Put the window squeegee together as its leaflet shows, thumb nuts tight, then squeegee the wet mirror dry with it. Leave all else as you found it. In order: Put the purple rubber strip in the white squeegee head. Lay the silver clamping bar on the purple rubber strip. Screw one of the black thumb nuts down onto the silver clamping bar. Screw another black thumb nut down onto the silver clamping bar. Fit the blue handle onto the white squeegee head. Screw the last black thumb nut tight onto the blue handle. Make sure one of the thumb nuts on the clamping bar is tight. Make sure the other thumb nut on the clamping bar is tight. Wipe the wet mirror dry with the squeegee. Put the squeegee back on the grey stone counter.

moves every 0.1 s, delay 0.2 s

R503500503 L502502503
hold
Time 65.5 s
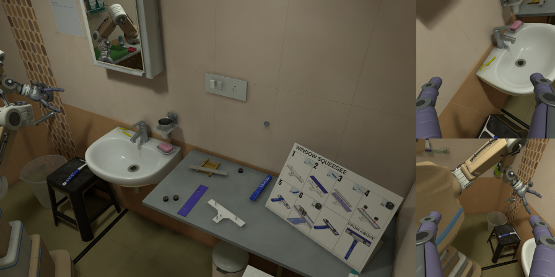C535 R314643503432532566568494573126t500426646i500574647e343652422 L302695623580551531514535407126t500575646i500426647e266621589

hold
hold
hold
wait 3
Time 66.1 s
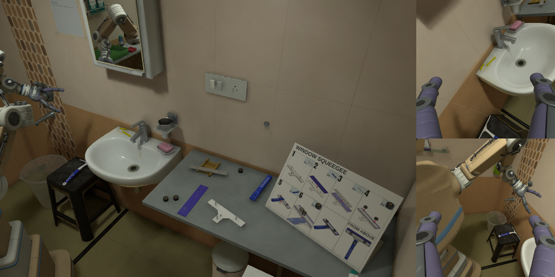C535 R314643503432531566568494573126t500426646i500574647e343652422 L303695623580551531513535407126t500575646i500426647e266621589

hold
R506501503501500500500t500501500i500499500 L501504506500499501500t500499500i500501500
R523508502503503494500t500512500i500488500 L495512521503495505500t500488500i500512500e500487479
R541516501505506488500 L489521537506490509500i500512500e510495479
R547519498506507485500t500510499i500490499 L487522544508488509500t500489500i500511500e520504478
R549520495506507484500t500507499i500490499 L486519546510487509500t500493500i500511500e523507477
R548519492506507484500t500506500i500489500 L485515547511487507500t500494500i500511500
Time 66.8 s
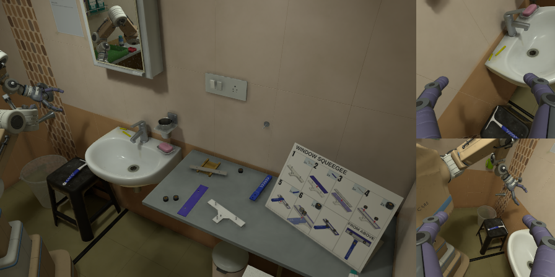C535 R325648502440535572571481568109t500437646i500562647e342651419 L298701634572555542519542411109t500563646i500437647e268623590

R548518489505507483500t500506500i500488500 L485512550512487506500t500495500i500511500
R547518486504507483500t500506500i500488498 L486507551513487504500t500494500i500511500
R546518484504507483500t500507500i500488494 L489502551515489502500t500493500i500511500e519511481
R544519481503507483500t500508500i500487488 L493497551516492499500t500492500i500511500e513508486
R542520479502507483500t500508499i500494493 L499493549516495497500t500492500i500512500e511507488
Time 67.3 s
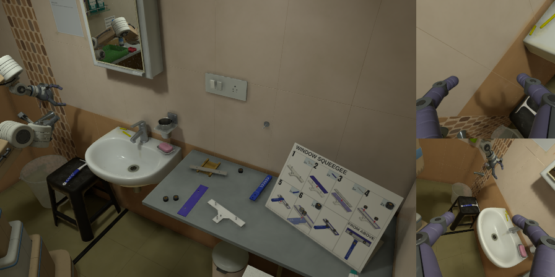C535 R351658496463542583568452555082t500447646i500545645e341649410 L288706660554549568533562429084t500553646i500453647e279637590

R541520477501506482500t500508496i500496494 L515494537515500494500t500492500i500512500e511505487
R540521475500506482500t500508493 L530499522514506493500t500492500i500512500
R538522473500506483500i500499498 L530518500509512495500t500493500i500505500
R535523472499506483500t500505493 L522535484503515498500t500489500i500505500
R528521476499506485500t500504495 L512536482499513501500t500488500e529579471
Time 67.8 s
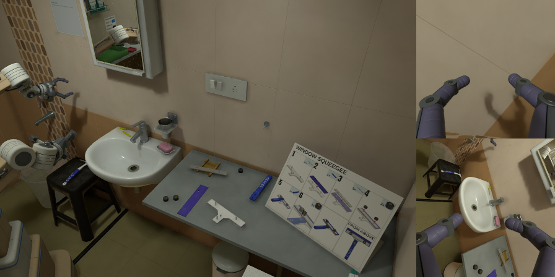C535 R373669482488547587554429546058t500460641i500535635e339652399 L294702677558525577538576447054t500541647i500470647e281648595

R522518480499505488500t500504501i500495499 L507531485496510503500t500497499i500506498e525595458
R519518481498504489500t500498502i500501500 L507529484495509504500t500498500i500502500e512603453
R520522478497504487500t500500499i500499500 L513524477494509507500t500493499i500509498e498607442
R522528472497505484500t500500496i500502500 L522518469492508511500t500483496i500519494e479611433
R520530470496505484500 L528512465492505512500t500497500i500498500e458603441
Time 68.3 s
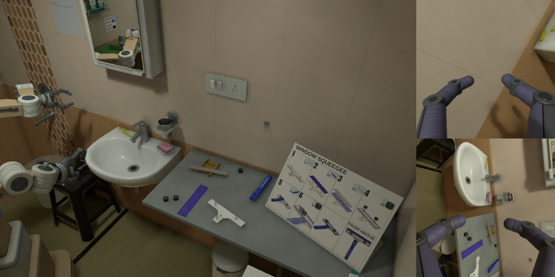C535 R387680468509549586537418543053t500464638i500533634e336657388 L296716665571531563523574437039t500531646i500475646e287685590

R516530472496505486500 L529507467493503511500e434590465
R512530475495505487500 L529504471496502512500e413572500
R508531477494505487500 L529505469499502513500
R505531478495505487500 L529508465499502512500
R503534477494505487500 L527511461500499511500
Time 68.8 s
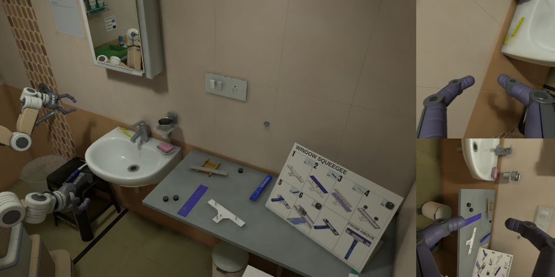C535 R396696452531550581517413547054t500464634i500534634e329665376 L309716646564555553501569428034t500526646i500475646e266727576

R500536477493505487500 L524513458502495508500
R497539478492505487500 L517516459503495504500
R492542478491505487500 L512514461503502496500
R487544479489505487500 L512512458502511490500
R481545480488506487500 L512511454499516489500
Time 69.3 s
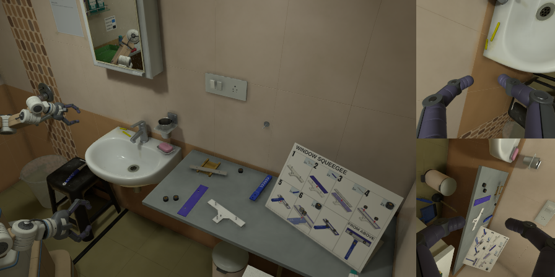C535 R396715438551549571500418557054t500464634i500535634e317672364 L321720621551561560495572431035t500526646i500475646e238722605

R478543483487506489500 L510509455496517491500
R475542486486506490500 L508507456494517492500
R472542488484505492500 L506505464501520497500
R471539489483503496500 L505502484519525509500
R468538490482502499500 L504500499534528519500
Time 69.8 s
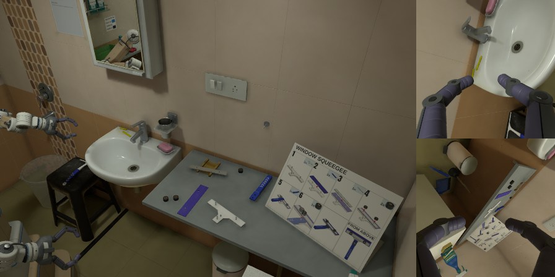C535 R384738426569551552490436576054t500464634i500535634e306676357 L325724594574550544490573433035t500526646i500475646e229716611

R467535491482500502500 L504500505539528522500
R471529493485498504500 L505499506540529522500
R485516498492499503500 L505499507539528522500e520495502
L505499507540528521500
R502502504500500501500 L505499508541528522500
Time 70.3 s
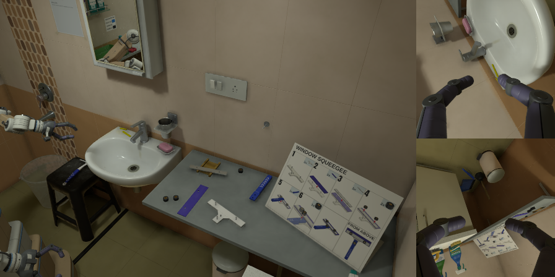C535 R367755419569564534489462592054t500464634i500535634e304678356 L325725590578549539444583508035t500526646i500475646e228713613

L505499508540528522500
L505498507540528522500
L505498506541528522500e521492503
L506498508540528522500e521490505
L505499508541528522500e520493502
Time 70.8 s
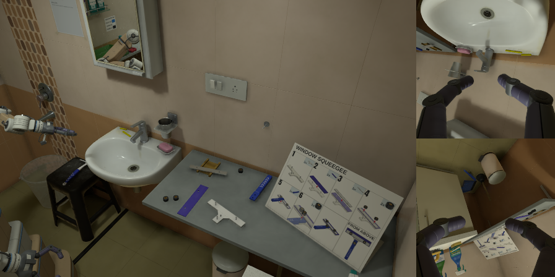C535 R367756419569564534490463592054t500464634i500535634e304678356 L325725590578549539447518583035t500526646i500475646e228712614

L506499507540528522500e519494502
L506498509540527522500e520495502
L506499508541528522500e519494502
L505498508535524519500e518493503
L505498508518514511500e519494502
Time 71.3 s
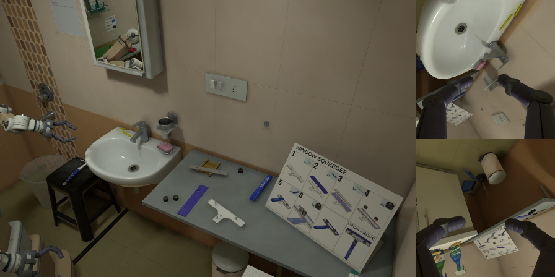C535 R367756419569564534489463592054t500464634i500535634e304678356 L325725590578549539501436577035t500526646i500475646e229711615

Le519496501
hold
hold
L506499508498501501500
hold
R502502504
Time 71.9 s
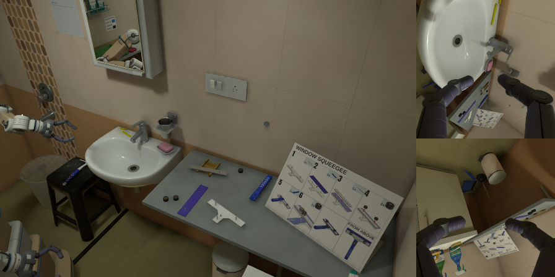C535 R367756419569564534489463592054t500464634i500535634e304678356 L325725590578549539521420556035t500526646i500475646e229710615

R503503505
R502503505
hold
hold
hold
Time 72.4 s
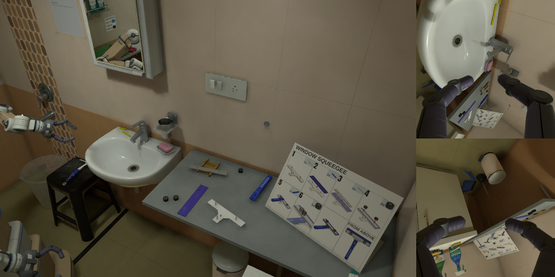C535 R367756419569564534490463592054t500464634i500535634e304678356 L325725590578549539521420556035t500526646i500475646e229710615

R502499504 L505496508
R502493504e488485494 L505490508e515495496
R502486503e488477494 L506482508e513491493
R502479503e487472493 L506475509e514488492
R501477504e485470493 L505473508e517488492
R501479504e486472493 L505475508e517484495
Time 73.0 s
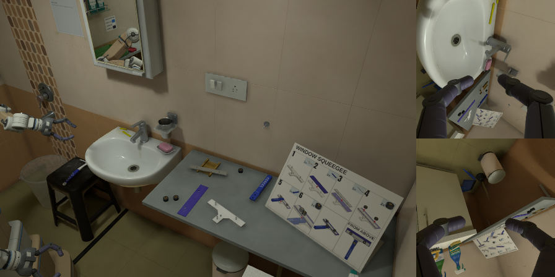C535 R368752420569564534489463592054t500464634i500535634e304675356 L325721590578549539522420556035t500526646i500475646e228709613

R502483503e487473493 L505478509e517480499
R502483503e486473493 L505477510e518479499
R501483504e486474493 L505479509e518480499
R501483504e486474493 L505478509e518479500
R502485504e487475493 L505480509e517478501
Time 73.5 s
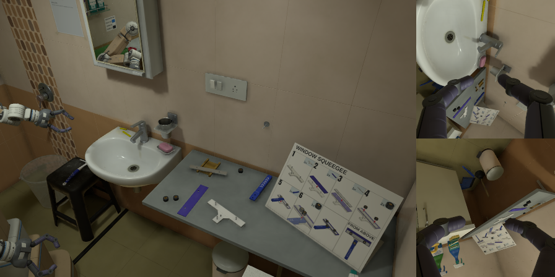C535 R367740420569564534489463592054t500464634i500535634e304664356 L325709590578549540522420556035t500526646i500475646e227704608

R502486504e487475493 L505481508e517479500
R502488504e487476494 L505483509e516477502
R502495503e487482494 L504490508e515481503
Re486489493 Le517489504
L504498507
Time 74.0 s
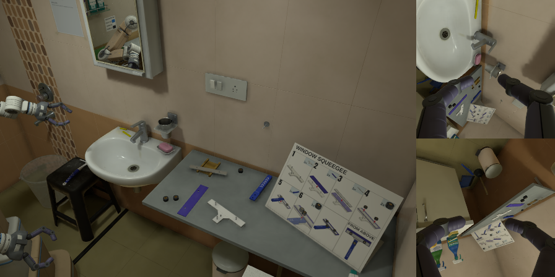C535 R367731420569564534489463592054t500464634i500535634e304654357 L325699590578549540521420557035t500526646i500475646e225697606

hold
hold
R501502504
B501498503
B503494510
